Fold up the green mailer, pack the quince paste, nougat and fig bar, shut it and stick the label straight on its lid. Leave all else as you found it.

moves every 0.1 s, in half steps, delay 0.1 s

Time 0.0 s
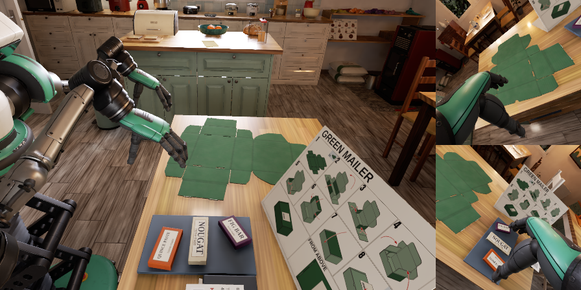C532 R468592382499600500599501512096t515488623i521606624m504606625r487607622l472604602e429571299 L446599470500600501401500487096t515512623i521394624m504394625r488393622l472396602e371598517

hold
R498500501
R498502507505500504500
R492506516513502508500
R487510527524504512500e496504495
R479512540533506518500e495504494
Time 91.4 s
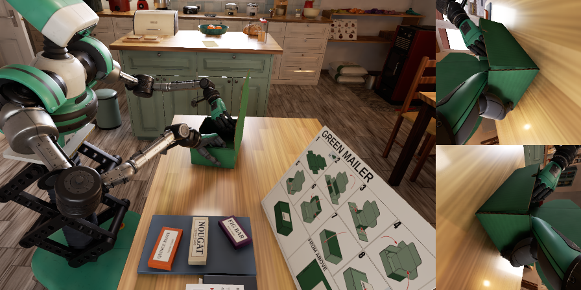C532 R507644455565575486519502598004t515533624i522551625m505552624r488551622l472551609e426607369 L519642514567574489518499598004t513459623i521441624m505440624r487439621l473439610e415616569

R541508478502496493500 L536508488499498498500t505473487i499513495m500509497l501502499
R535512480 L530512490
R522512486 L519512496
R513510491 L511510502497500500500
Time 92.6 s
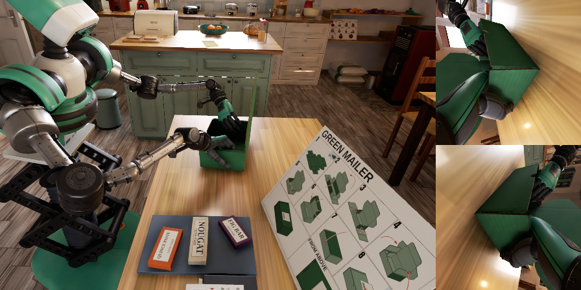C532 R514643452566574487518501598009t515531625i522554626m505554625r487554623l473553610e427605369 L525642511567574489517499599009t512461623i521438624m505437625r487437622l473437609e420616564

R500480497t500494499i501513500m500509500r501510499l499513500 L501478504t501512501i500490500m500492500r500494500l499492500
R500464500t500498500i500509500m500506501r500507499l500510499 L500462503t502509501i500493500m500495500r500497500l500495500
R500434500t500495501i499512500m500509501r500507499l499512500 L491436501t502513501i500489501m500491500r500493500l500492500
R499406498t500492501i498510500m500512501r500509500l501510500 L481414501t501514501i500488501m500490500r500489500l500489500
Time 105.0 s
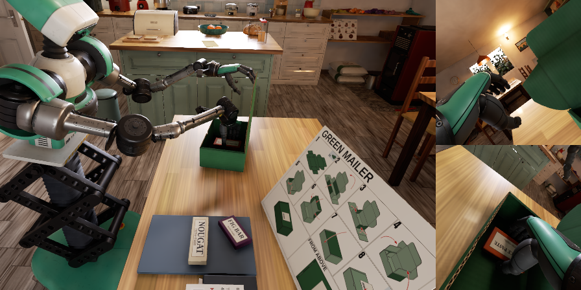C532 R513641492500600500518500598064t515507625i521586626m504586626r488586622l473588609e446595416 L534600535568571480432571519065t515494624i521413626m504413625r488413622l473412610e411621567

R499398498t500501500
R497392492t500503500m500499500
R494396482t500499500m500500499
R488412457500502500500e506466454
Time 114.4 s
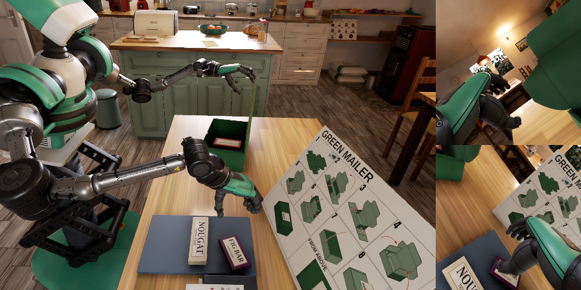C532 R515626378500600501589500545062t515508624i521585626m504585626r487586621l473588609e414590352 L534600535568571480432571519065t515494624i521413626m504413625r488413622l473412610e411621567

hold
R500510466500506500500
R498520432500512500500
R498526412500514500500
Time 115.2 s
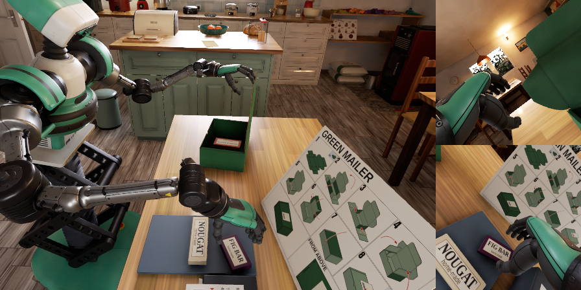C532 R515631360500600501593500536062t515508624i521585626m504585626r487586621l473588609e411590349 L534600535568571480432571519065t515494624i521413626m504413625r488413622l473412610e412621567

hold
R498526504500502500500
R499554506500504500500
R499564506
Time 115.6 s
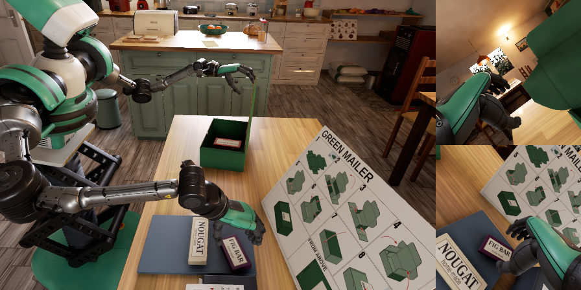C532 R515636361500600501594500534062t515508624i521585626m504585626r487586621l473588609e410591349 L534600535568571480432571519065t515494624i521413626m504413625r488413622l473412610e412621567

R500554503
R498532501
hold
hold
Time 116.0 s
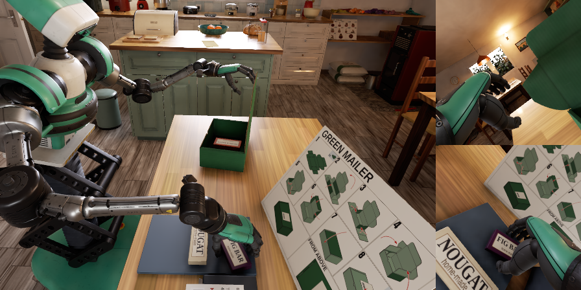C532 R515643361500600501594500534062t515508624i521585626m504585626r487586621l473588609e410594350 L534600535568571480432571519065t515494624i521413626m504413625r488413622l473412610e412621567

Rt500504501i500499500m500497500r500497500l500497500
Rt500506501i500497500m500495500r500495500l500495500
Rt500505500m500495500r500495500
Ri500496500m500495500r500495500l499496500
Rt500503500i500496500m500495500r500495500l499496500
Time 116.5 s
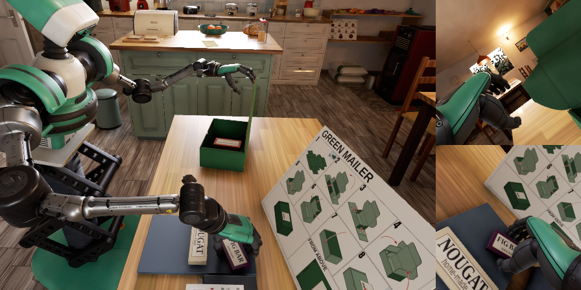C532 R515643361500600501594500534053t515514625i521582626m504580626r487581621l473582609e410594350 L534600535568571480432571519065t515494624i521413626m504413625r488413622l473412610e412621567

Rt500504500i500496500m500495500r500495500l500496500
Ri500495500m500494500r500495500l500495500
Rt500499500i500494500m500500499r500495500l500495500
Ri500494500r500501500l500495500
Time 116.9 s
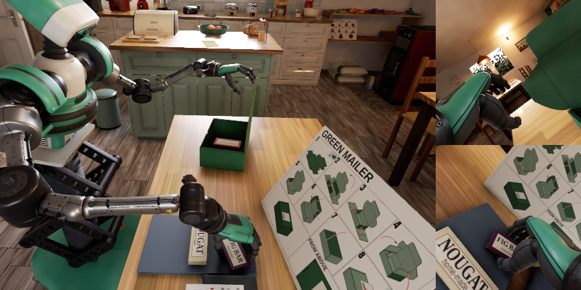C532 R515643361500600501594500534048t515515625i521578626m504576626r487576622l473577609e410594350 L534600535568571480432571519065t515494624i521413626m504413625r488413622l473412610e412621567

Rt500501499i500498499m500499499r501500500l500495500
Rt500508499i500498499m500497500r500499500l500497500
Rt501513499i499496499m500496500r500499500
Rt501514498i499494499m500496499r500498500
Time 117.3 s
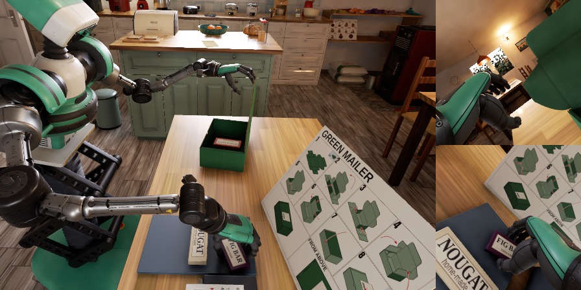C532 R515643361500600501594500534047t515514624i521576625m504576625r487576622l472572609e410594350 L534600535568571480432571519065t515494624i521413626m504413625r488413622l473412610e412621567

Rm500496499
Ri500493499m500495499l500499500
hold
Rt500512499
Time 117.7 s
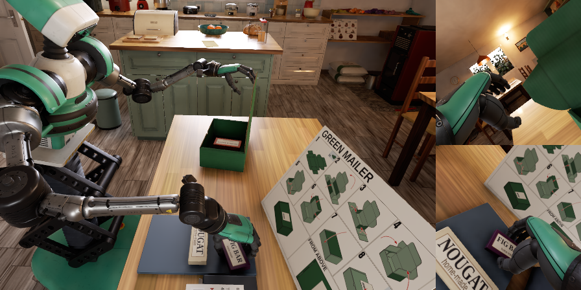C532 R515643361500600501594500534046t516515624i521576625m504576625r488575622l473571609e410594350 L534600535568571480432571519065t515494624i521413626m504413625r488413622l473412610e412621567

R500492500
R496456501
R491414501
R489388505
R488386514500494500500
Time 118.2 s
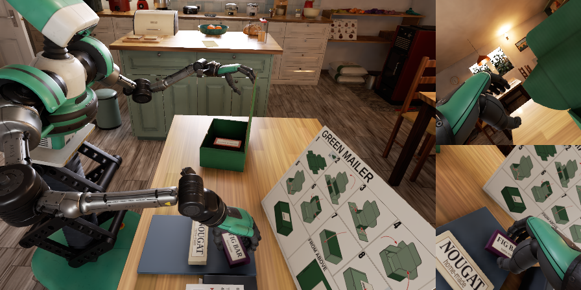C532 R514632361500600500594500534046t516515624i521576625m504575625r488575622l473571609e409590348 L534600535568571480432571519065t515494624i521413626m504413625r488413622l473412610e412621567

R487400537500484500500
R482418560500476500500t499512498r500498499e508478501
R481442586498472501500e511484505
R479460600500472500500
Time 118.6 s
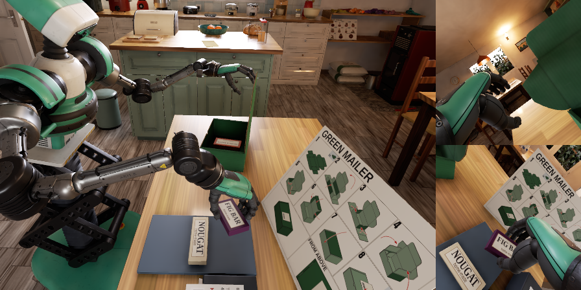C532 R510612373500600500588500547046t515515624i521576625m504575625r487575621l473571609e410585348 L534600535568571480432571519065t515494624i521413626m504413625r488413622l473412610e411621567

R479480607501472502500
R482490607501472502500
R483496609500470500500
R484500611500470500500
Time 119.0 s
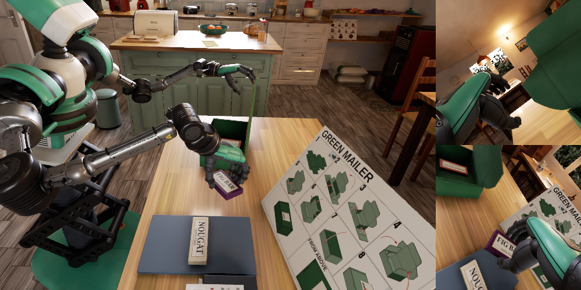C532 R507610392500600500578500562046t515515624i521576625m504575625r487575621l473571609e415587351 L534600535568571480432571519065t515494624i521413626m504413625r488413622l473412610e411621567

R487502611500470500500
R491504610500472500500e542508534
R495506612502472499500e545508539
R498508610502472499500e549510546
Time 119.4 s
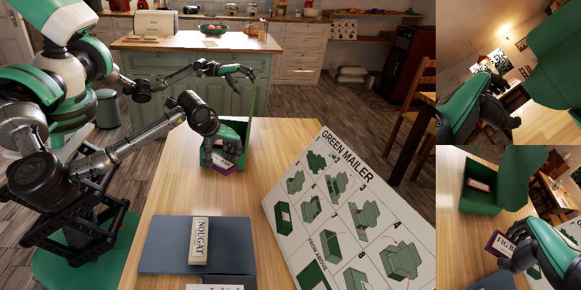C532 R505610415500600499564501577046t515515624i521576625m504575625r487575621l473571609e423589358 L534600535568571480432571519065t515494624i521413626m504413625r488413622l473412610e411621567

R501512610501472502500e552512554
R506512610500472500500e552508561
R508516610500470500500e551508567
R510514609502470499500
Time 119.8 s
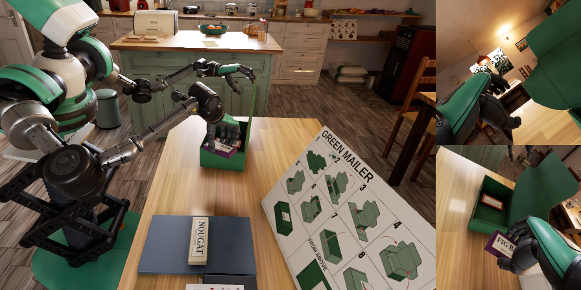C532 R505613438500600500547500588046t515515624i521576625m504575625r487575621l473571609e434591371 L534600535568571480432571519065t515494624i521413626m504413625r488413622l473412610e411621567

R510518609500472500500
R513518609500472500500
R515518608502472499500
R511516601502474499500t498512498r500499500
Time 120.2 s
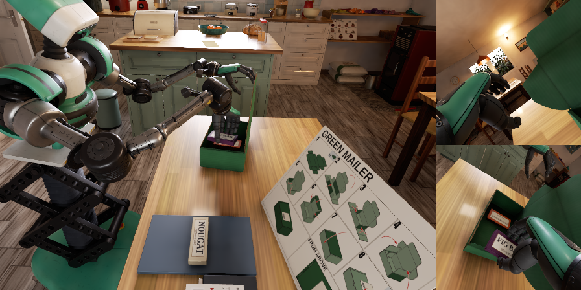C532 R508617460499600500528501596046t515515624i521576625m504575625r487575621l473571609e443592389 L534600535568571480432571519065t515494624i521413626m504413625r488413622l473412610e411621567

R507508564500484497500
R502502526
R500498500502500499500
hold
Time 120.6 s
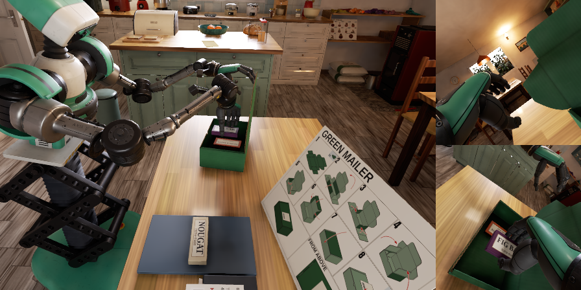C532 R509619472500600500518500598046t514515624i521575625m504575625r487576621l473571609e446591396 L534600535568571480432571519065t515494624i521413626m504413625r488413622l473412610e411621567

hold
R500530500t501513499
R500558500
R500576497e492528496
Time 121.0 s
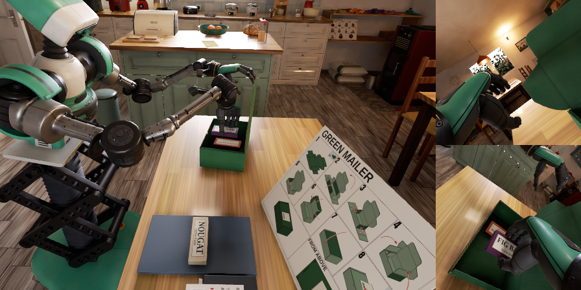C532 R509623471500600500518500598046t514515624i521575625m504575625r487576621l473571609e445594396 L534600535568571480432571519065t515494624i521413626m504413625r488413622l473412610e411621567

R500574497e492524496
R499574498500498500500
R498572501
R500556500
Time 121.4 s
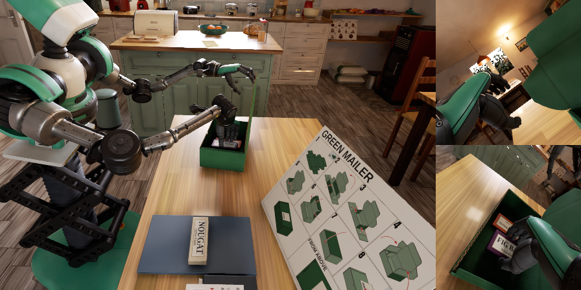C532 R509638471499600500517500598046t514515624i521575625m504575625r487576621l473571609e443599396 L534600535568571480432571519065t515494624i521413626m504413625r488413622l473412610e411621567

R500538500t500509499i500496500m500496499
R500518500t500503500i500499500m500499500r500499500
Rt500499500i500501500m500501500r500501500l500501500
Rt500499500i500501500m500502500r500502500l500502500
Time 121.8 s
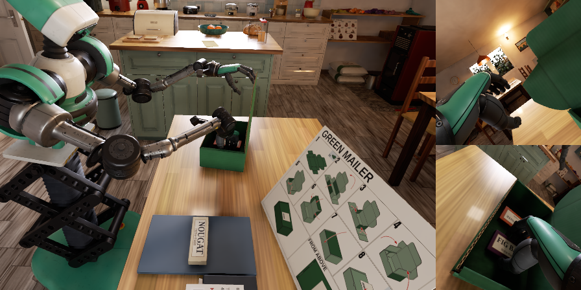C532 R509645471500600500517500599048t514514625i521576626m504576625r487576622l473571609e442602397 L534600535568571480432571519065t515494624i521413626m504413625r488413622l473412610e411621567

Rt500498500i500502500m500502500r500503500l500503500
Rt500498500i500503500m500503500r500503500l500503500
Rt500495500i500506500m500506500r500506500l500507500
Rt500497500l500512500
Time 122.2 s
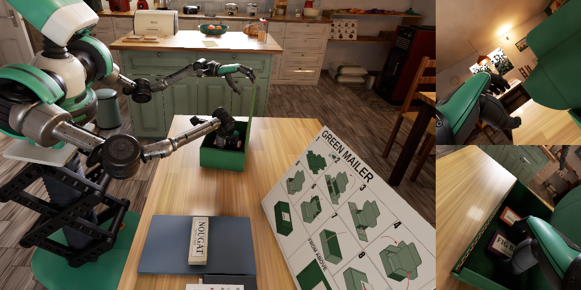C532 R509645471500600500517500599052t514512625i521579626m504579625r487579622l473574609e442602397 L534600535568571480432571519065t515494624i521413626m504413625r488413622l473412610e411621567

Rr500504500l500510500
Rt501501500
Rm501502500
hold
hold
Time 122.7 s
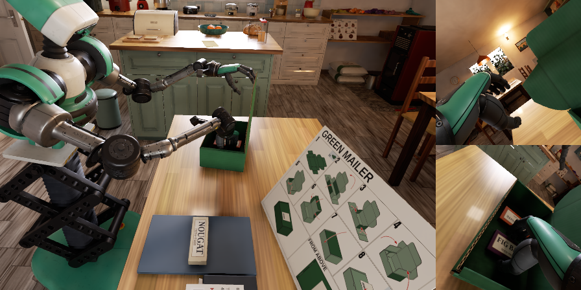C532 R509645471500600500517500598058t515510625i521583626m504583625r487583622l473586609e442602397 L534600535568571480432571519065t515494624i521413626m504413625r488413622l473412610e411621567

R499470498
R499442498
R500422500
R498424501
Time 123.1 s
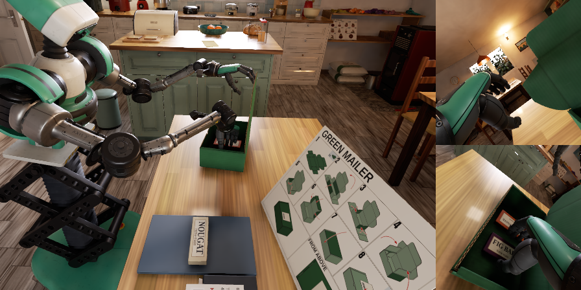C532 R509634471500600500517500599058t515510625i521583626m504584625r487583622l473586609e443598396 L534600535568571480432571519065t515494624i521413626m504413625r488413622l473412610e411621567

R501424494m500499500
R501432484
R502460462e498478474
R503486446e493492463
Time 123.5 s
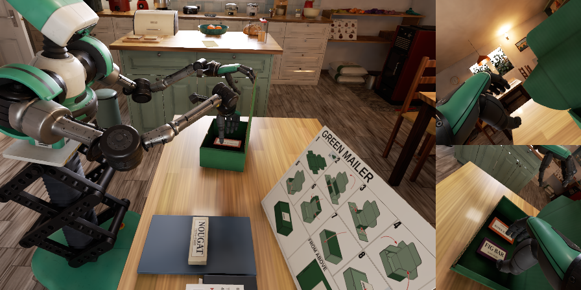C532 R510623466500600500517500598058t515510625i521583626m504583625r487583622l473586609e444593394 L534600535568571480432571519065t515494624i521413626m504413625r488413622l473412610e411621567

R503502456
R501504482
hold
hold
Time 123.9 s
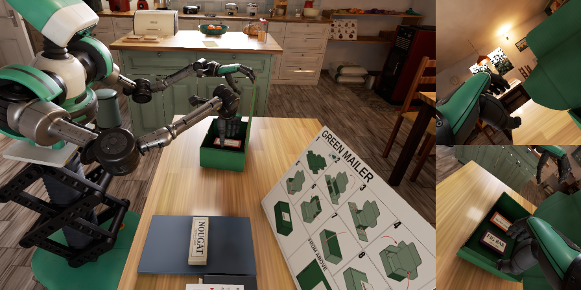C532 R510623462500600500517500599058t515510625i521583626m504583625r487583622l473586609e443593390 L534600535568571480432571519065t515494624i521413626m504413625r488413622l473412610e412621567

hold
hold
R499508496
R499516491
R498520494
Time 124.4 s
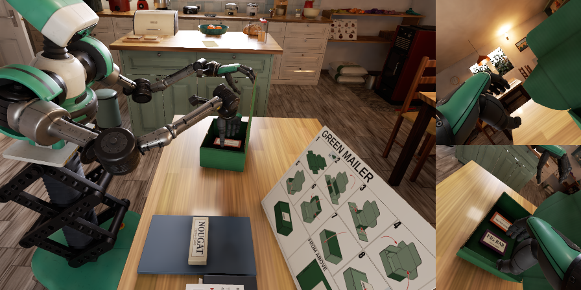C532 R510624462500600500517500599058t515510625i521583626m504583625r487584622l473586609e443594390 L534600535568571480432571519065t515494624i521413626m504413625r488413622l473412610e412621567

R499518498
R500516500
R500516500
R500522500
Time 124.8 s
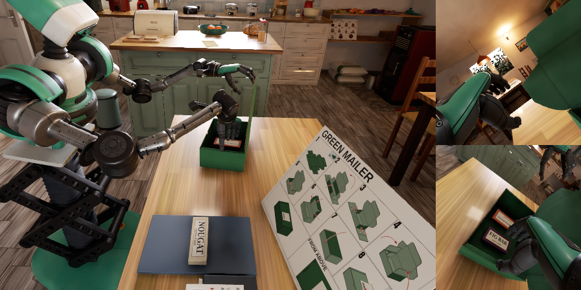C532 R510627461500600500517500599058t515510624i521583626m504583625r487584622l473586609e443595389 L534600535568571480432571519065t515494624i521413626m504413625r488413622l473412610e411621567

R500528500
Rt500501500
R500528497
hold
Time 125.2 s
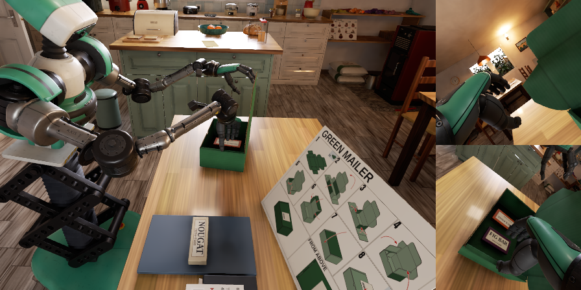C532 R510627462500600499517501599060t514509624i521583626m504583625r487583622l473586609e443595390 L533600535568570480432571519065t515494624i521413626m504413625r488413622l473412610e411621567

Rt501503501
R502524496t502503501
R503514498
R502504499t502503501
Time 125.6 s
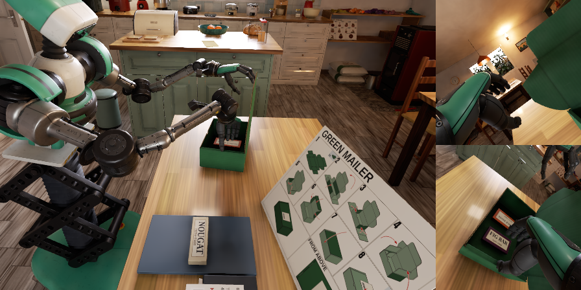C532 R510627461500600498517502598059t514509624i521583626m504583625r487583622l473586609e443595390 L534600535568571480432571519065t515494624i521413626m504413625r488413622l473412610e411621567

R502502503
R501502509
R500508507t501503500
R500516503
